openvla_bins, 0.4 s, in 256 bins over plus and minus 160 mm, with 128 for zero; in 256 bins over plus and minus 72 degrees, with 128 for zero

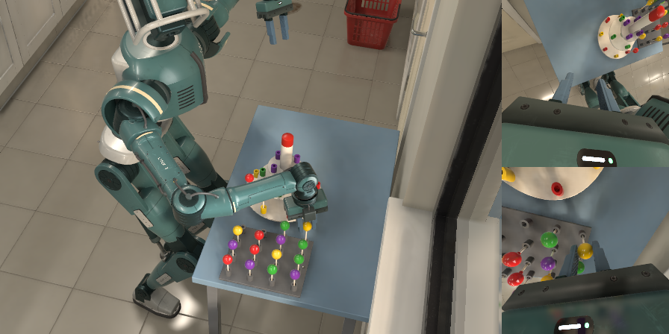R 156 165 1896, 10 67 74, 97 -23 8, 26. L 87 -395 2077, 17 91 39, -71 38 -59, 44. Base. Camera 1577, 2 -69 -72

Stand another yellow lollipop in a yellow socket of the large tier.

108 86 118 128 122 121 1 128 128 128 128 128 128 102 128 128 128
